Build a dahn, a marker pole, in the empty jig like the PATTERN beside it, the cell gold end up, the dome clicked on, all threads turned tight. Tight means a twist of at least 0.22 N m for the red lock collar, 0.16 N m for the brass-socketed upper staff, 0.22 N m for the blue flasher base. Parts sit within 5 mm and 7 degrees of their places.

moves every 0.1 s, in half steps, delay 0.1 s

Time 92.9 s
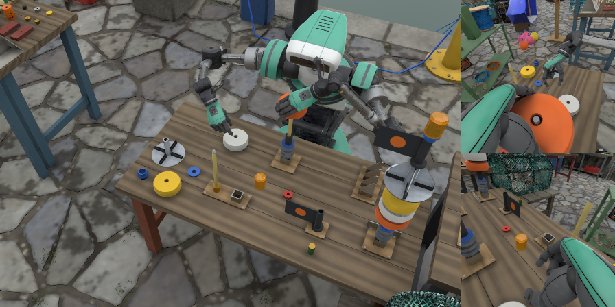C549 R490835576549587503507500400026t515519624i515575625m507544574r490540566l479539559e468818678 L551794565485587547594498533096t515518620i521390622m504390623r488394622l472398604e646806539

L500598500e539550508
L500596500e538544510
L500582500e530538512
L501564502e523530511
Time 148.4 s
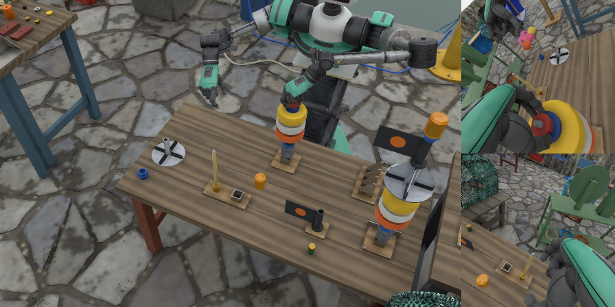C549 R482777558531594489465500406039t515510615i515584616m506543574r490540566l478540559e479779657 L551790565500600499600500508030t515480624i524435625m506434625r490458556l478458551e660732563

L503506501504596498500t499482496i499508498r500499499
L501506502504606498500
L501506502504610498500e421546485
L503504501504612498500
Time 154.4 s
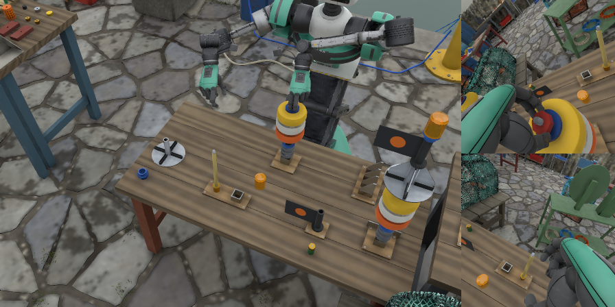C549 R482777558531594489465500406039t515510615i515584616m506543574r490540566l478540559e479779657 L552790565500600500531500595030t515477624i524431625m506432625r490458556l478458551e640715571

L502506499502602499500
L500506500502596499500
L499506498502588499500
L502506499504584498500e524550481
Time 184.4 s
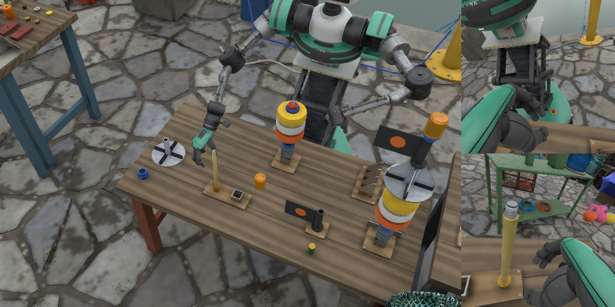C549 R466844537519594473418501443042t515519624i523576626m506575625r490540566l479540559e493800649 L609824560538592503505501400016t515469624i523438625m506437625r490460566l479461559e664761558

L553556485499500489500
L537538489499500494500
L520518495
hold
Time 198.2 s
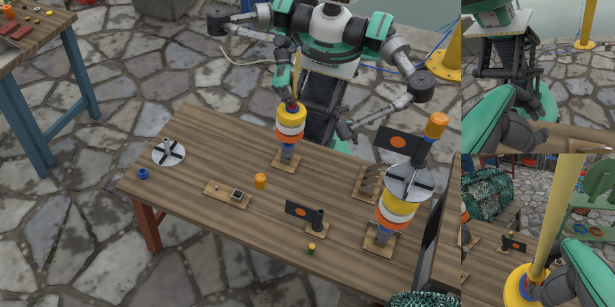C549 R551784565538589475445500416020t514528624i524562626m506563626r490542556l478541551e478754652 L620835557545589503506500400018t515470624i523437625m506436625r490460566l479461559e668766559

R508500503502602499500e573454391
R508500503501592502500e581450402
R506498504501572502500t503511497i499494498m500495498e572442434
R503498501503542501500t501502500i500499500m500499500e546454466
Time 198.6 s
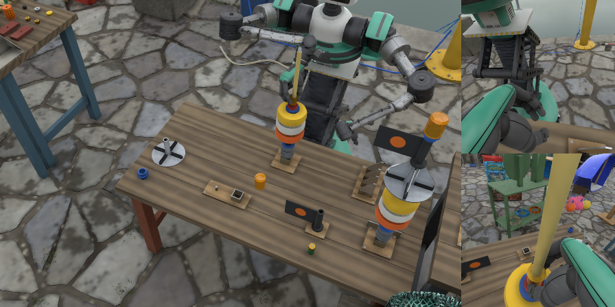C549 R552784565511588455403500477020t514527624i524562626m506563626r490542556l478541551e495742628 L620835557545589503506500400018t515470624i523437625m506436625r490460566l479461560e668766559

R500498500503504501500t500499500i500501500m500501500e511464504 Le497494499
R496500500502460499500t500499500i500502500m500501500e465482546
R493500499500424500500t500498500i500502500m500502500
R493502499500406500500t500498500i500503500m500503500
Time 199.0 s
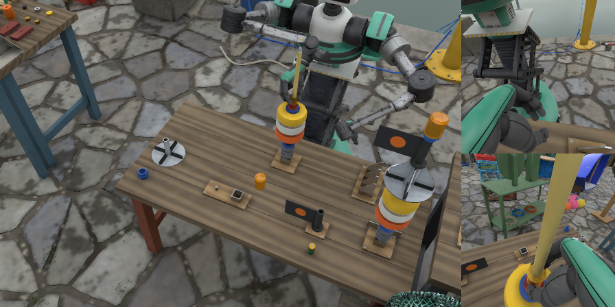C549 R552784565521589459411500455025t514525625i524564626m506565626r490542556l478541551e490738636 L620835557545589503506500400018t515470624i523437625m506436625r490460566l479461560e668765559

R494498496500398500500t501494500i500509500m500508500r500499502l500499501
R495498494500396500500t501495500i500508499m500507499r500499504l500499503
R495498494500400500500t501498500l501498506
R496498493498408501500m500501500r500499506
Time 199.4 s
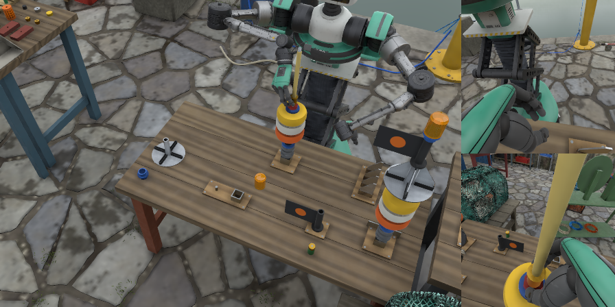C549 R552785565542589485465501406037t514520625i524572625m506572625r490541559l478540554e478748655 L620835557545589503506500400018t515470624i523437625m506436625r490460566l479461560e668765559

R498498492497414499500r500499505l500500503
R498498492499416498500r500499504l500500502
R500498491499416498500l500500502e512548456
R503498492499414498500r500500502e521556438
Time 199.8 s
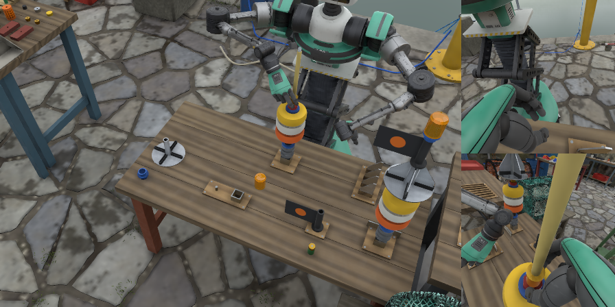C549 R551784565543589512527500404037t515521625i524573625m506572626r490540565l478539558e478755652 L620835557545589503506500400018t515470624i523437625m506436625r490460566l479461560e668765559

R504500494499406498500l500500502
R506500495499398498500t500505500i500497500m500495500
R509500496500394500500t500506500i500495500m500494500
R510500497498398501500m500494500e585494396
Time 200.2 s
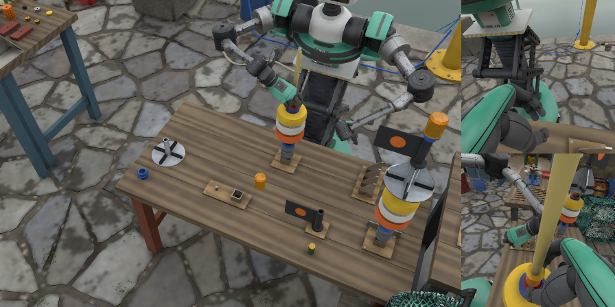C549 R551784564528589536579500439033t515523625i524571625m506570626r490540566l478539559e485762638 L620835557545589503506500400018t515470624i523437625m506436625r490460566l479461560e668765559

R508500498498408501500t500505500i500495500m500494500l501500500e587482413
R504500500498426501500t500505500i500495500m500494500
R503498501501460502500t500500499i500495500m500499500
R499500503501488502500t500500499i500495500m500500499
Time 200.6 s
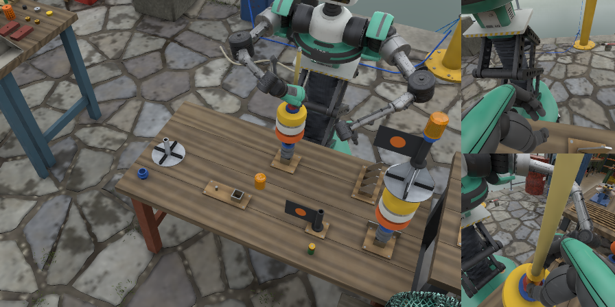C549 R552784564503589545600499495023t515527625i524565625m506564626r490540566l479539560e503760619 L620835557545589503506500400018t515470624i523437625m506436625r490460566l479461560e668765559

R496500502t500504499i500499500m500497499
Rt501511498i499498499m500493498r500500499l500500499
Rt501516496i499496498m500491497r500500497l500500497
R500500500500510500500t501514497
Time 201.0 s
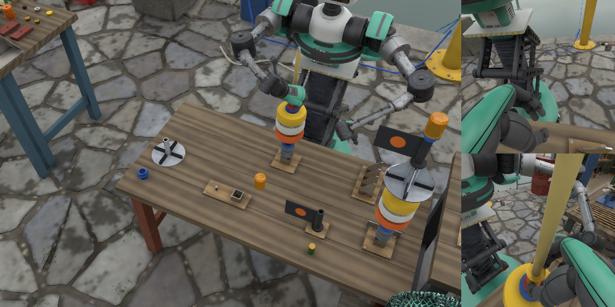C549 R552784564502589545600500497021t515528624i524564625m506564626r490540566l479539559e505760617 L620835557545589503506500400018t515470624i523437625m506436625r490460566l479461560e668765559

R496500502500538500500r500500497
R492500502500570500500t501514497i499495499m499491497r500500497l501501498
R490498503500590500500t501516495i499494498m499490496l501501498e411506590
R491500504500602500500t502518495i499493498m499489496r500500497l501501498
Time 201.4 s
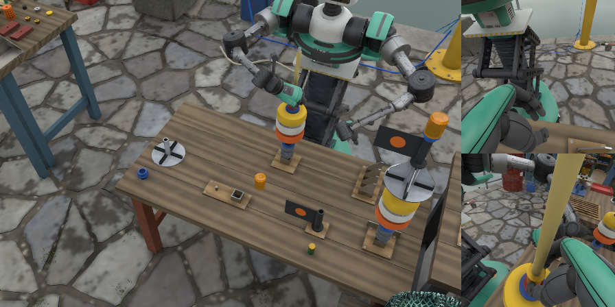C549 R552784564517589542593500462020t515529625i524564625m506564626r490540562l479540556e496762624 L620835557545589503506500400018t515470624i523437625m506436625r490460566l479461560e668765559

R492500506500606500500r500500497l500500498
R495500507500604500500l500500498
R496498506499596498500t501517495r500501497l500500498e460466586
R497498508499590498500
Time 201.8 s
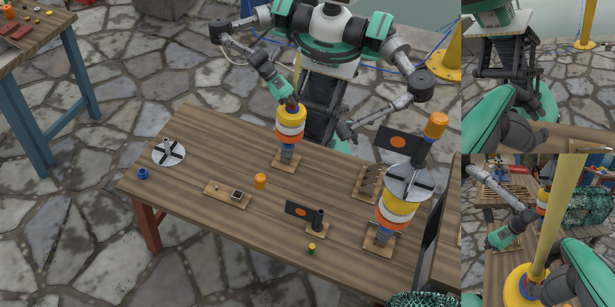C549 R551784565541589519541500409020t516529624i524563625m506564626r490540559l479540553e481760646 L620835557545589503506500400018t515470624i523437625m506436625r490460566l479461560e668765559

R499500507500588500500
R502500508500586500500r499501499l500501499e496480515
R501500506502590499500e506494484
R503500505502596499500
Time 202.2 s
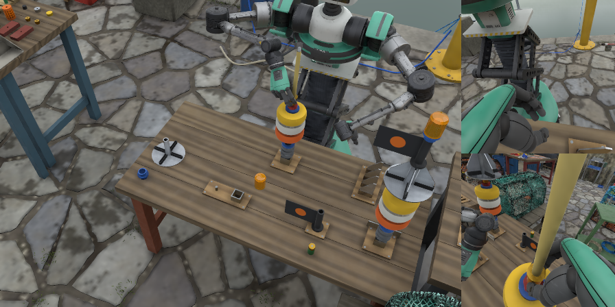C549 R551785565543589486469500405020t516529624i524563625m506564626r490541557l478541552e477753655 L620835557545589503506500400018t515470624i523437625m506436625r490460566l479461560e668765559

R504500505500600500500r500502499l500501499
R506500504500604500500e555460399
R506500504500602500500e572452393
R508500503500592500500e581456402
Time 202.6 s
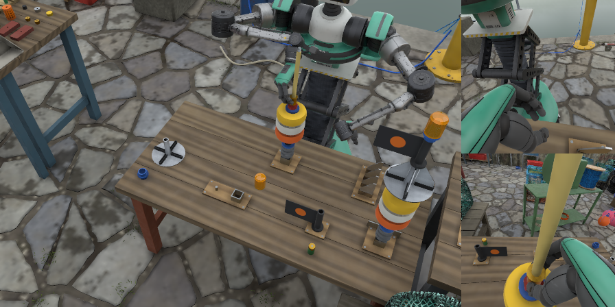C549 R551784565523589460413500451020t515529624i524563625m506564626r490543556l478542551e488746636 L620835557545589503506500400018t515470624i523437625m506436625r490460566l479461560e668765559

R505500502503572501500t500511497i499496499m500493498e570458430 L500500500
R503498501503542501500t500502500i500499500m500499500e545462465
R500498500503504501500t500499500i500501500m500501500e510466502
R496500500500460500500t501499500i500502500m500501500e464484544
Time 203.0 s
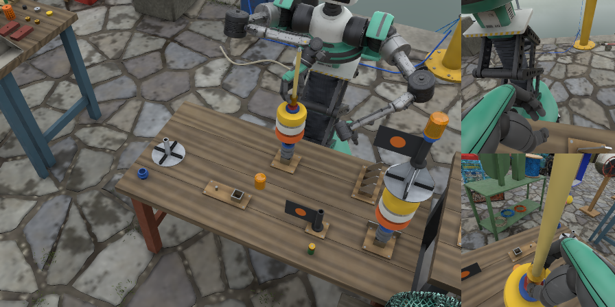C549 R552784565508589455402500482022t514528625i524564625m506565626r490543556l478542551e497740627 L620835557545589503506500400018t515470624i523437625m506436625r490460566l479461560e668765559

R493500499500424500500t501499500i500503500m500502500
R492500497500406500500t500498500i500503500m500503500
R492500497500398500500t499494499i500507500m500507499r500498502l500499502
R494498496500396500500t499494499i500505500r500499504l500499503
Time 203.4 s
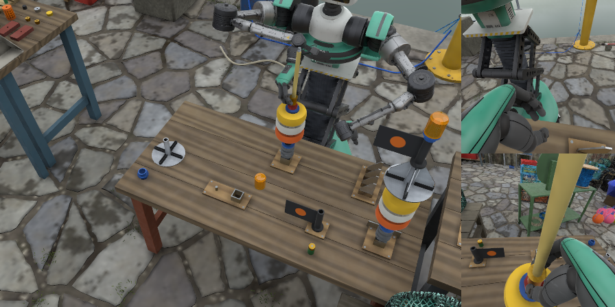C549 R552785565531589466426500433027t516525625i524567625m506567626r490543556l478542551e486741641 L620835557545589503506500400018t515470624i523437625m506436625r490460566l479461560e668765559

R495498494500400500500t500496499i500504500r500497505l501498506
R496498493498406501500t500499500r500499506l500499504
R498498492497412499500m501500500
R500496491499416498500r500500504l500500502
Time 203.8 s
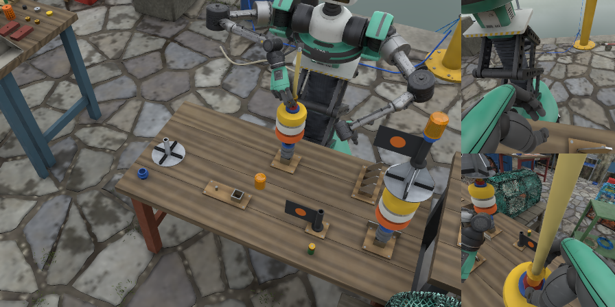C549 R551785565545590499497500400037t515521624i524572625m506572625r490540563l478540556e477751656 L620835557545589503506500400018t515470624i523437625m506436625r490460566l479461560e668765559

R500496491499416498500e512546456
R501498493499414498500r500500502e521556438
R504502494499406498500l500500501
R506500495499398498500t500504500i500497500m500496500r500500501l501499502
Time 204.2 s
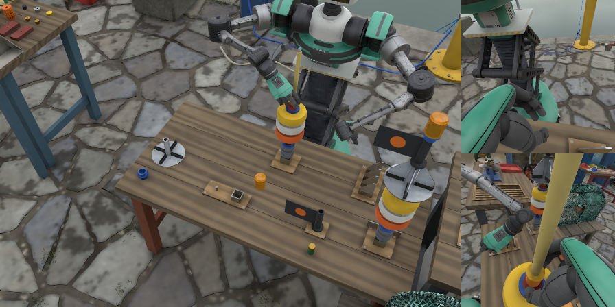C549 R551784565539589523550501413036t515521624i524572625m507572625r490540565l478540558e480759648 L620835557545589503506500400018t515470624i523437625m506436625r490460566l479461560e668765559

R509500496497394499500t500505500i500496500m500495500
R509500496498398501500i500496500m500495500e586494398
R508500498498408501500t500504500i500496500m500495500e588482410
R504498500498428501500t500504500i500496500m500495500e575482434
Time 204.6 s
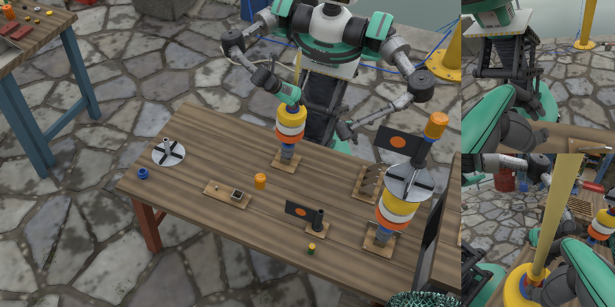C549 R552784564510589544598499480026t515526624i524567625m507567625r490540566l479539560e499761622 L620835557545589503506500400018t515470624i523437625m506436625r490460566l479461560e668765559

R501500502501460502500i500496500m500495500
Rt500499500i500496500m499500500
Rt500501500i499500500m500499500
Rt500508498i499498499m500496498r500500499l500500499
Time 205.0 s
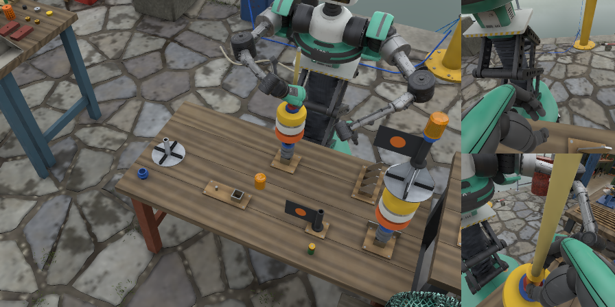C549 R552784564502589545600499497024t515526625i524564625m506565626r490540566l479539560e505760618 L620835557545589503506500400018t515470624i523437625m506436625r490460566l479461560e668765559

R500500500t501514497i499496499m500493498r500500497l500500497
Ri500495499l501500497
R498500501498524501500i500495499r500500497
R495500503498556501500t500511497i499494498r500500497l501501497
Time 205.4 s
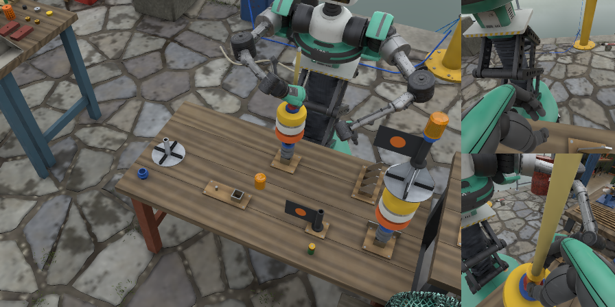C549 R552784564504589545600500491021t515529624i524564625m506564626r490540563l479539557e503760619 L620835557545589503506500400018t515470624i523437625m506436625r490460566l479461560e668765559

R490500503500582500500t501512497m500492497e417514576
R491500504500596500500t502514496i499493498r500500497e412504597
R492500506499604498500t502516495m499491496r500500497l500500498e416496610
R492500506499606498500l500500498e430486612
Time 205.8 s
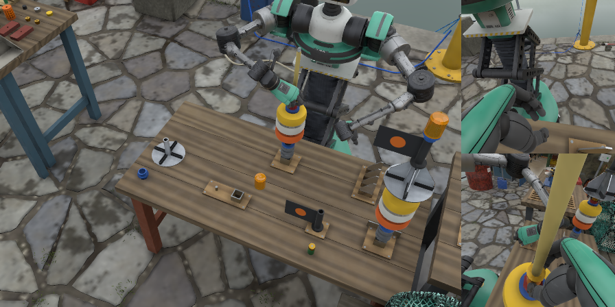C549 R551784565531590532572500431020t515529624i524564625m507564626r490540560l479540554e485761638 L620835557545589503506500400018t515470624i523437625m506436625r490460566l479461560e668765559

R495500507499602498500i499492498r500501497l500500498
R497500508499594498500l500501498
R497500508499588498500
R499500507502586499500
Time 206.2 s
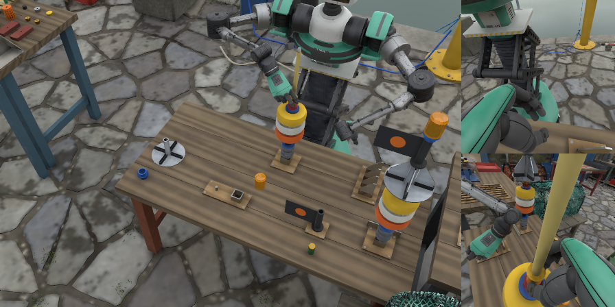C549 R551785565545589504509499400020t515529624i524564625m506564625r491541557l479541551e477756655 L620835557545589503506500400018t515470624i523437625m506436625r490460566l479461560e668765559

R502500508502588499500r499501499l500501499e499484503
R504500507500592500500e510490471
R504500505500598500500e525482437
R506500504502602499500t503515496r500502499
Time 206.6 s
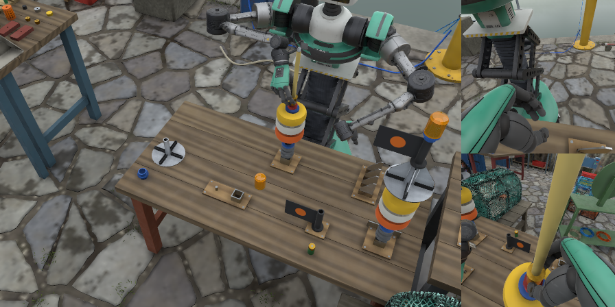C549 R551785566540589478453500412020t515529624i524564625m506564625r490541556l478542551e478753654 L620835557545589503506500400018t515470624i523437625m506436625r490460566l479461560e668765559

R508500503502604499500e564454393
R508500503500598500500
R506500504501586502500t502514496i498493498m500493497e578458413
R504500503503556501500t501506499i499497499m500497499e559456449
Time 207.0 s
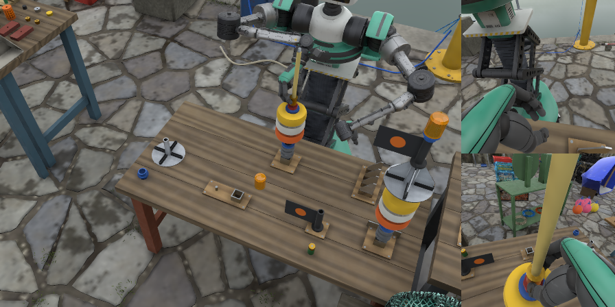C549 R552785566516588456406500466020t515529624i524564625m506563625r490543556l478542550e490746634 L620835557545589503506500400018t515470624i523437625m506436625r490460566l479461560e668765559

R501500502503524501500t500499500i500501500m500501500r500499500e528462484
R497500499500480500500t500499500e487474524
R495500498500440500500t500499500i500502500m500502500
R492500497502414499500t500498500i500502500m500503500
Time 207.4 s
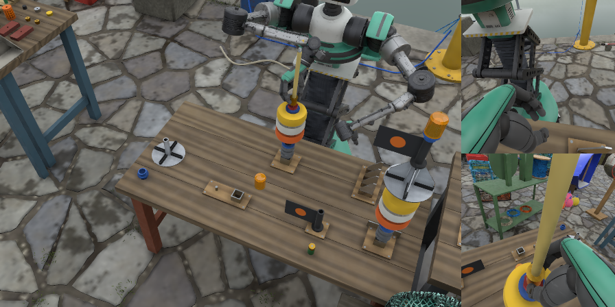C549 R552785565517589457407500463024t515526624i524565625m506565625r490542556l478542550e492739634 L620835557545589503506500400018t515470624i523437625m506436625r490460566l479461560e668765559

R492498497500402500500t500496500i500505500m500506500l500500501
R494498496500398500500t500494500i500506500m500507500r500500503l500499503
R496498495500398500500t500494500r500499503l501497504
R496498493498404501500t500498500r500498507l500499504e474530557
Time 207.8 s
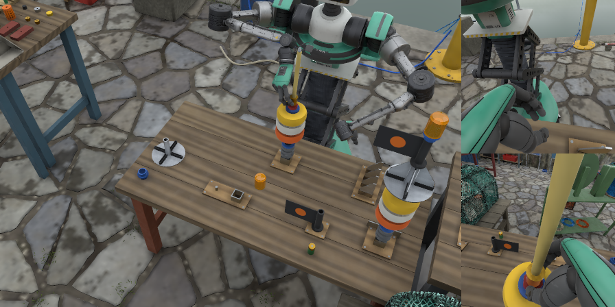C549 R551785566541589481457501410036t515521624i524571625m506572625r490542558l478540553e479748653 L620835557545589503506500400018t515470624i523437625m506436625r490460566l479461560e668765559

R497498490497410499500m501500500r500500504l500499503
R497496490499414498500r500499503
R500498491499416498500r500500502l500500502
R503498492499416498500e515556448
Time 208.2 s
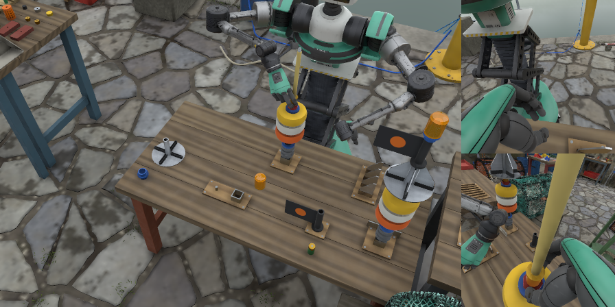C549 R551785565544590506512500401036t515521624i524572625m506572625r490541562l478540556e477752656 L620835557545589503506500400018t515470624i523437625m506436625r490460566l479461560e668765559

R504500494499410498500r500500502l501500502
R505502496500402500500t500501500i500499500m500499500r500500503l501499503
R506498495498396501500t500505500i500495500m500495500
R509500496499394498500
